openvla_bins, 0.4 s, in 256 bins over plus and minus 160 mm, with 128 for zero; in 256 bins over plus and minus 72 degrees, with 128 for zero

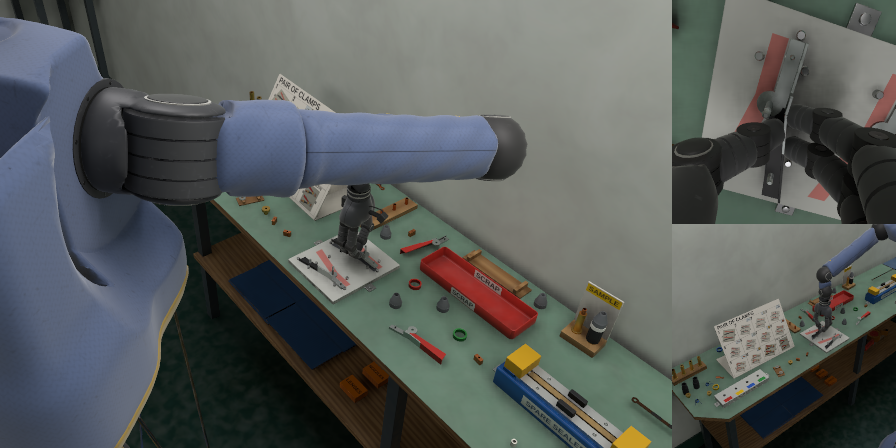R 55 64 1703, -1 76 65, -62 50 -60, 0, tips 0 -9 177, 15 10 178, -15 9 178. Base. Camera 1163, 2 -78 -63

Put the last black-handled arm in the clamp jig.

128 134 132 128 128 128 0 128 128 128 128 128 128 128 128 128 128 128 128
